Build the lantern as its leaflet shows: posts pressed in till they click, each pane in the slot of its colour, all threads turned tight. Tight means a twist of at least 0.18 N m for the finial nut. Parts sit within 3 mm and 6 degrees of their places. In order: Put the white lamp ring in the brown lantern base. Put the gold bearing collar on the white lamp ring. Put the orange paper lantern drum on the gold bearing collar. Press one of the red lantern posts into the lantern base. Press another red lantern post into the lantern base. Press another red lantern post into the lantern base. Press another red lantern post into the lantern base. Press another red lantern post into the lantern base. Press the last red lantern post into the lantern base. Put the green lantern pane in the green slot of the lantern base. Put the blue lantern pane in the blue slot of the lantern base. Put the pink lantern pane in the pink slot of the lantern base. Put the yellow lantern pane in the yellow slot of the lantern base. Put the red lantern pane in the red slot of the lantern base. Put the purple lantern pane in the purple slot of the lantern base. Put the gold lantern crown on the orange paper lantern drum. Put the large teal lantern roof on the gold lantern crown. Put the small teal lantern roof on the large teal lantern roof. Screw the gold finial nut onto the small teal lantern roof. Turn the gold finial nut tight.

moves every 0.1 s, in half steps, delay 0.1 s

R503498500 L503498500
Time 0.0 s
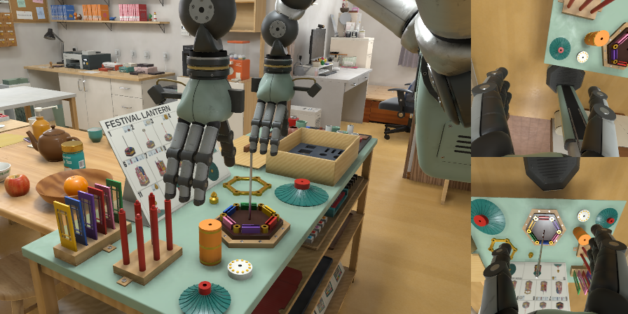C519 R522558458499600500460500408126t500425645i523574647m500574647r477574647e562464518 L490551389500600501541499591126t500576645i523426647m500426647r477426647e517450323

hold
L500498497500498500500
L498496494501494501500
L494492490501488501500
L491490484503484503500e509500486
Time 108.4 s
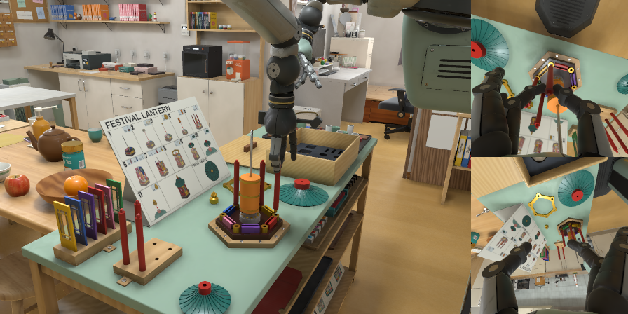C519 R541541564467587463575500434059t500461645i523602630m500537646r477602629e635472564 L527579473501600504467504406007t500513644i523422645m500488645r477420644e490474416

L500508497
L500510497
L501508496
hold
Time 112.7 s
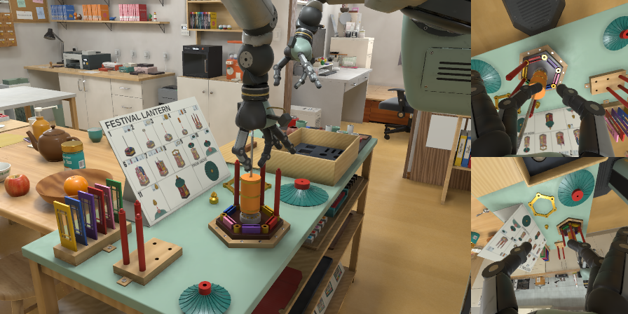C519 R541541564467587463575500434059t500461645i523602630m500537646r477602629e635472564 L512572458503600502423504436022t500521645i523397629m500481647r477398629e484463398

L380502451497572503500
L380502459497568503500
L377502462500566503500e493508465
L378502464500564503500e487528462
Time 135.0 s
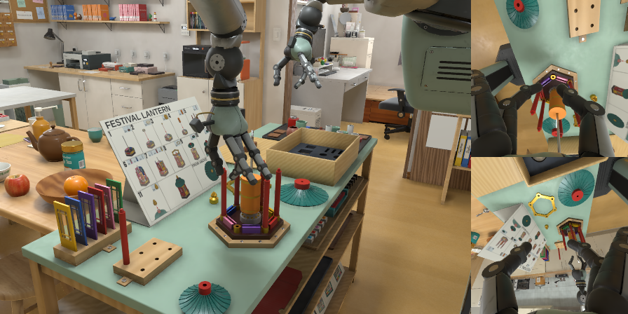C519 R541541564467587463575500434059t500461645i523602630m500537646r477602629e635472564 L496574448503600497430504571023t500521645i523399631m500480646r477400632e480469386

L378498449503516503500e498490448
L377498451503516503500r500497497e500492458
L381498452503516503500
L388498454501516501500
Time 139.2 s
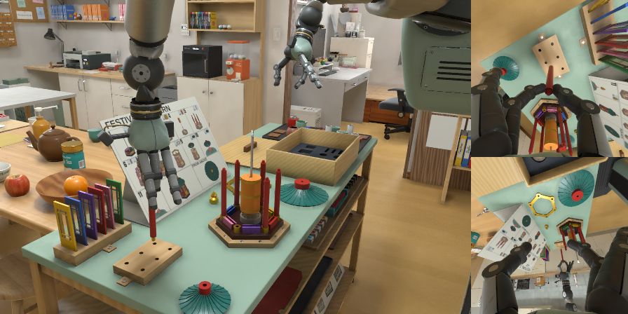C519 R541541564467587463575500434059t500461645i523602630m500537646r477602629e635472564 L460577436500600499449501586007t500512644i523420644m500488646r477411640e479472373

L618488560497500497500
L612488558
L608488553499500499500
L592492544499500499500
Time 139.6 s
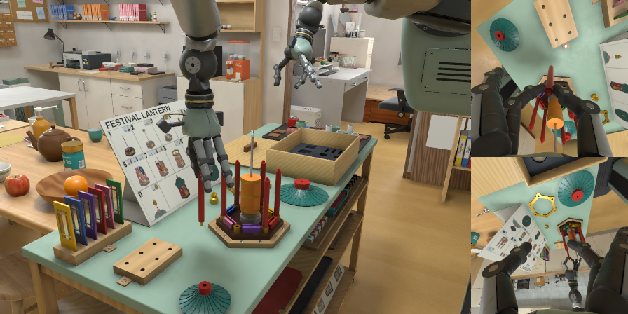C519 R541541564467587463575500434059t500461645i523602630m500537646r477602629e635472564 L485575450501600497449504586007t500512644i523422645m500488646r477411640e480471386

L576498537
L548510523
L525520511e506508525
L510520501e503508514
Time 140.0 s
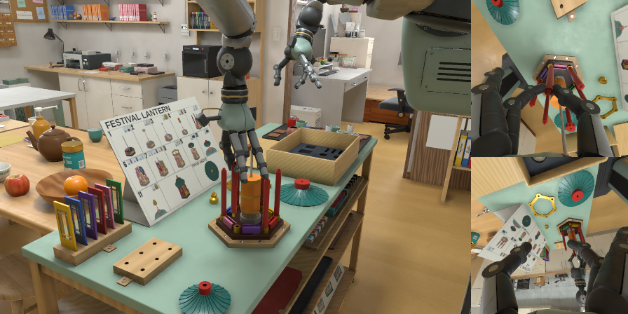C519 R541542564467587463575500434059t500461645i523602630m500537646r477602629e635472564 L501575459502600496449505586007t500512644i523422645m500488646r477411640e482473397

L503512497
L500504497
hold
hold
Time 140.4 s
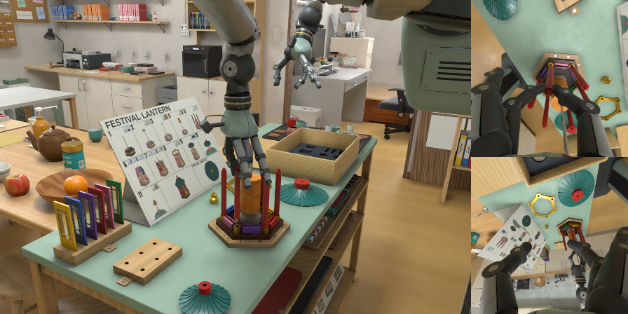C519 R541542564467587463575500434059t500461645i523602630m500537646r477602629e635472564 L502578459502600496449505586007t500512644i523422645m500488646r477411640e482474399

L503506494503502497500
L503512492504500493500
L501512490
L501508496501500499500
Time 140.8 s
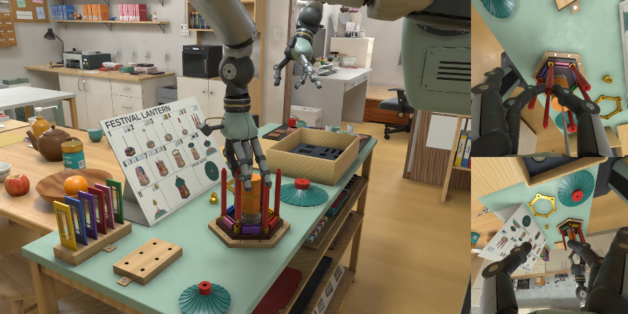C519 R541542564467587463575500434059t500461645i523602630m500537646r477602629e635472564 L503579459505600497450505586007t500512644i523422645m500488646r477411640e482476397

L501508499
L501510499
hold
L501506496
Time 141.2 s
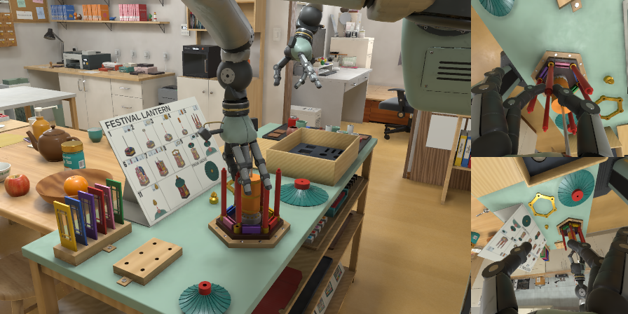C519 R541541564467587463575500434059t500461645i523602630m500537646r477602629e635472564 L502581459505600498450505586007t500512644i523422645m500488646r477411640e482477397

hold
hold
L501492496
L501478496
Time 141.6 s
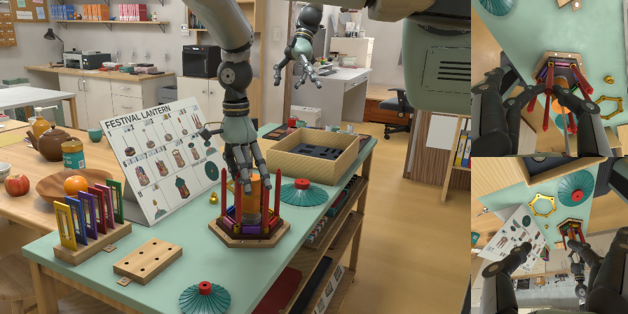C519 R541541564467587463575500434059t500461645i523602630m500537646r477602629e635472564 L502581459505600498450505586007t500512644i523422645m500488646r477411640e482477397

L501480496
hold
hold
hold
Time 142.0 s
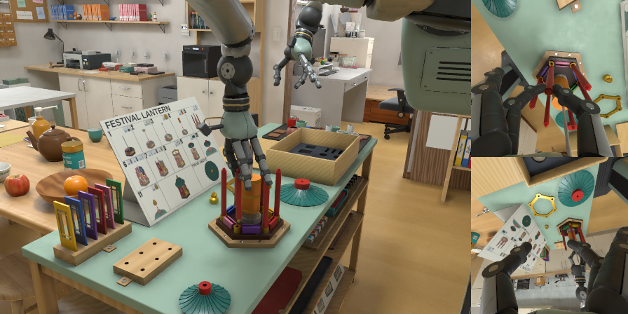C519 R541542564467587463575500434059t500461645i523602630m500537646r477602629e635472564 L503578459505600498450505586007t500512644i523422645m500488646r477411640e482475396

L499504499499500501500
L499510499496500504500
L500510497
L500506497
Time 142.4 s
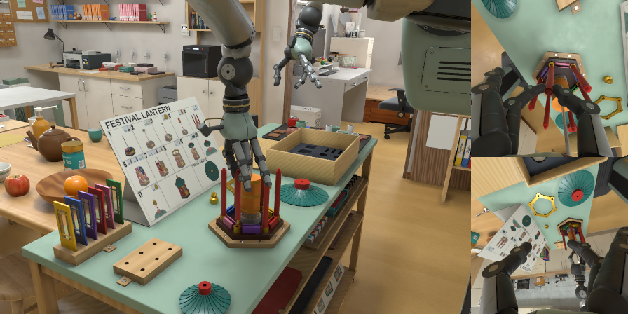C519 R541541564467587463575500434059t500461645i523602630m500537646r477602629e635472564 L502579459505600497450505586007t500512644i523422645m500488646r477411640e482476398

L501508496
L501510496
L501508496
hold
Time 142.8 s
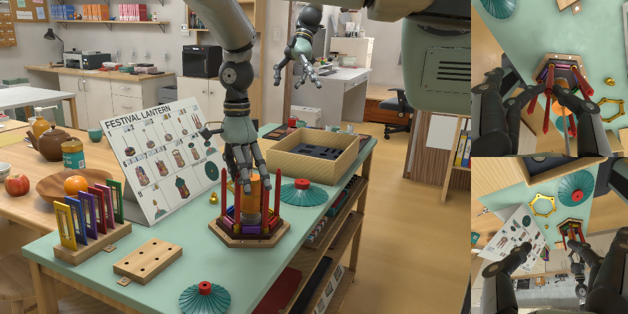C519 R541541564467587463575500434059t500461645i523602630m500537646r477602629e635472564 L502582459504600496449506586007t500512644i523422645m500488646r477411640e482477399

hold
hold
L501506499
L501514499
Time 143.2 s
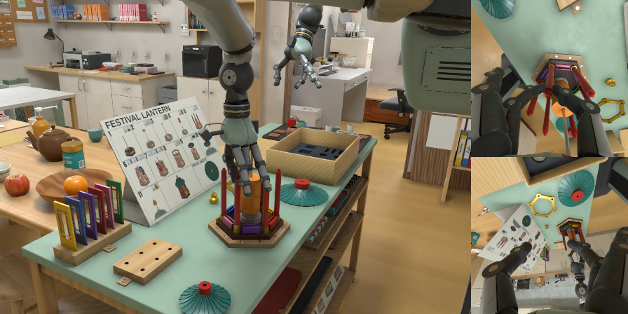C519 R541541564467587463575500434059t500461645i523602630m500537646r477602629e635472564 L502582459503600496449506586007t500512644i523422645m500488646r477411640e482477399

L500516497
L500516497
L501516496
hold
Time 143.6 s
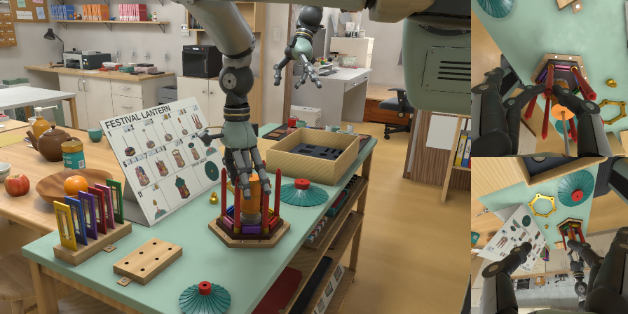C519 R541541564467587463575500434059t500461645i523602630m500537646r477602629e635472564 L502584459503600496449505586007t500512643i523422645m500487645r477411640e482479399

L501508496
L501500496
L500494497
L500490497
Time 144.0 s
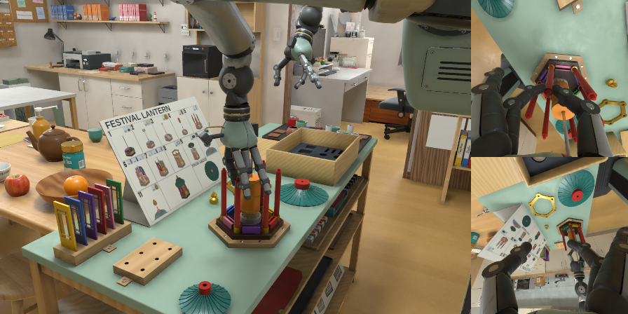C519 R541542564467587463575500434059t500461645i523602630m500537646r477602629e635472564 L502584459504600496449506586007t500512643i523422645m500488646r477411640e482479399

L503490497501500501500
L503492497
hold
hold
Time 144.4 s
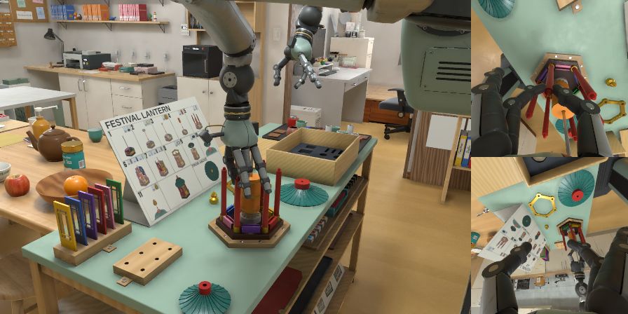C519 R541541564467587463575500434059t500461645i523602630m500537646r477602629e635472564 L502583459503600496449505586007t500512644i523422645m500488646r477411640e482478399

hold
L500498497t500480490m500531483
Lt500493497m500511495
L501498496500502500500t500501500m500501500
Lm500500499
